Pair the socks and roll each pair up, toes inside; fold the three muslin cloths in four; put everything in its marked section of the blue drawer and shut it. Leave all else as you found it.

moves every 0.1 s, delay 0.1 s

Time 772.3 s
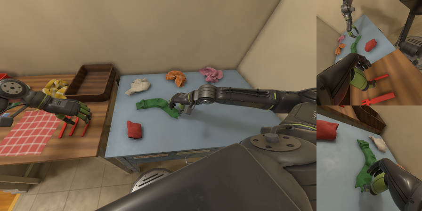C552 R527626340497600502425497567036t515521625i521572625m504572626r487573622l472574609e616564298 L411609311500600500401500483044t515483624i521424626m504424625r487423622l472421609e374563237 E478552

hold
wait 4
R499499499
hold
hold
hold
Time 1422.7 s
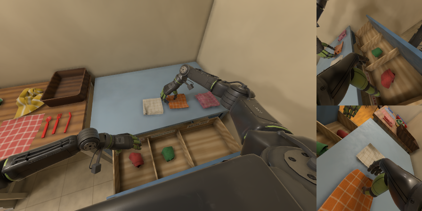C552 R522643374508600502403508475052t515513624i521580625m504580625r488581621l473583609e577579319 L462643292500600500404500471096t515511623i521396625m504396625r487395622l472397603e378581245 E485552

L494476512
L495481511
L495485509
L497489505
L498493503
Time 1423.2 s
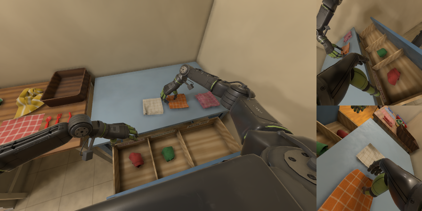C552 R522643374508600502403508475052t515513624i521580625m504580625r488581621l473583609e577579319 L459633297500600500404500471096t515511623i521396625m504396625r487395622l472397603e377577246 E485552

L499496501
hold
hold
hold
R500502499
R500507499
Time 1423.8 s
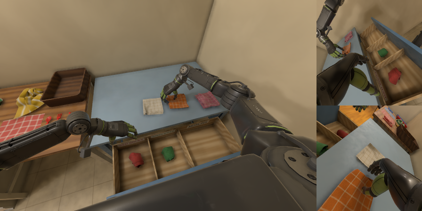C552 R522643374508600502403508475052t515513624i521580625m504580625r488581621l473583609e577579319 L459631298500600500404500471096t515511623i521396625m504396625r487395622l472397603e377576247 E485552

R500510500
R500511500
R500509499
R501505499
R501502499
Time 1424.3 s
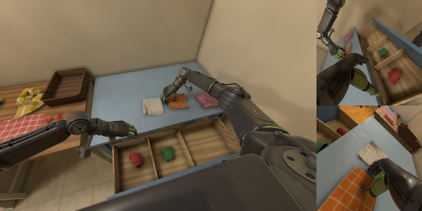C552 R522648375508600502403508475052t515513624i521580625m504580625r488581621l473583609e574581319 L459631298500600500404500471096t515511623i521396625m504396625r487395622l472397603e377576247 E485552

R500501499
R500502499
hold
Rm500501500
hold
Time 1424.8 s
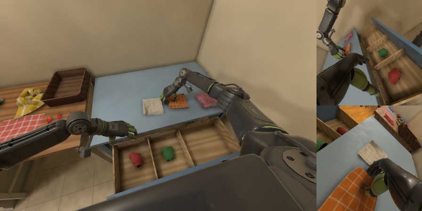C552 R522649375508600502403508475051t515513624i521580625m504579625r488581621l473583609e574582319 L459631299500600500404500471096t515511623i521396625m504396625r487395622l472397603e377576247 E485552

Rm501502500
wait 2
Rt500505500i500495500m500496500r500495500l500494500
hold
Rt500505500m499496500r500495500l500494500
Rt500504500i500495500m499496500r500495500l500494500
Rt500504500m500496500r500495500l500495500
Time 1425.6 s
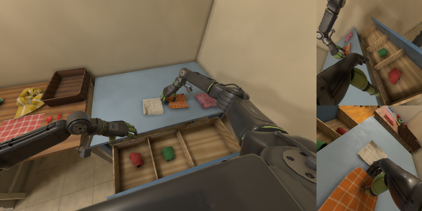C552 R522649375507600502403508475044t515518624i521578625m504576625r488576621l473576609e574582319 L459631299500600500404500471096t515511623i521396625m504396625r487395622l472397603e377576247 E485552

Rt500504500i500495500m500496500r500495500l500495500
Rt500504500i500495500m500496500r500495500l500495500
Rt500505500m500496500r500495500l500495500
Rt500505500i500495500m500496500r500495500l500495500
Rt500505500i500495500m500496500r500495500l500495500
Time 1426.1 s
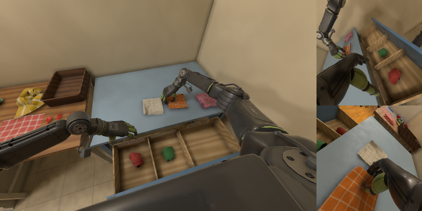C552 R522649375507600502403508475034t515523625i521574625m504570625r488568621l473569609e574582319 L459631298500600500404500471096t515511623i521396625m504396625r487395622l472397603e377576247 E485552

Rt500505500i500495500m500496501r500495500l500495500
Rt500505500i500495500m500496501r500495500l500495500
Rt500506500i500494500m500495500r500495500l500495500
R502502498t500506500i500494500m500494500r500495500l500495500
Rt500506500i500494500m500494500r500495500l500495500
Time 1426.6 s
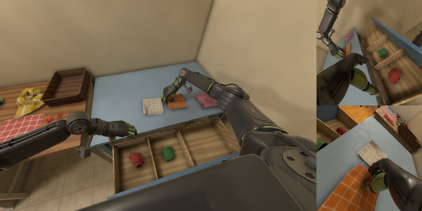C552 R522649375508600502403508475022t515529625i521568626m504564626r488561621l473561609e574582319 L459631298500600500404500471096t515511623i521396625m504396625r487395622l472397603e377576247 E485552

Rt500507500i500494500m500494500r500495500l500495500
Rt500508499i500493499m500494499r500495500l500495500
Rt500509499i500493500m500494500r500495500l500495500
R501501499t500504499i500493500m500494500r500495500l500495500
Ri500494500m500494500r500495500l500496500
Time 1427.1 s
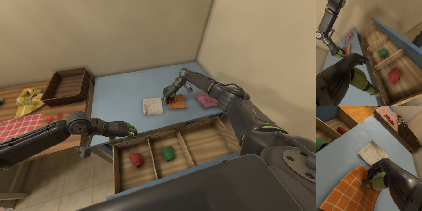C552 R522649375508600502403508475008t515534626i521560626m504555626r488553622l473553609e574582319 L459631299500600500404500471096t515511623i521396625m504396625r487395622l472397603e377576247 E485552

Ri500492499m500493499r500495500
Ri499492499m500493499
R501502498i499493499 L501499499
Rt500505499i500494499m501497499
Rt501523493i499489496m501493496
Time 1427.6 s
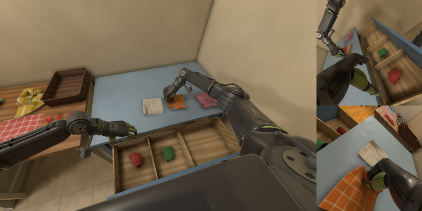C552 R522649375508600502403508475003t515533626i521552626m503549627r488547622l473549609e574582319 L459631299500600500404500471096t515511623i521396625m504396625r487395622l472397603e377576247 E485552

Rt504538483i498482491m501489493
Rt506548473i497475487m502485491
hold
hold
hold
hold
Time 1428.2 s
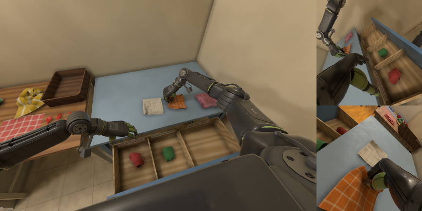C552 R522649375508600502403508475000t515537625i521552626m502550627r488547622l473549609e574582319 L459631298500600500404500471096t515511623i521396625m504396625r487395622l472397603e377576247 E485552

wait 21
R501499499
R502498499
R502497499t506547473i497472486
R502494498
R502490498500501500500
R502488498
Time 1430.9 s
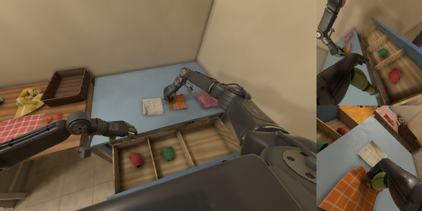C552 R523648374508600502403509475000t515536625i521552626m502550627r488547622l473549609e575581319 L459631298500600500404500471096t515511623i521396625m504396625r487395622l472397603e377576247 E485552

R502487499
R502486499
R502487499500501499500
R502488498
R501490498
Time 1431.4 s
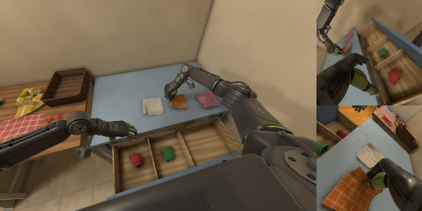C552 R524641374509600502403509477000t515537625i521552626m502550627r488547622l473549609e579578319 L459631298500600500404500471096t515511623i521396625m504396625r487395622l472397603e377576247 E485552

R501491499
R501494499
R501496499
R500497499
hold
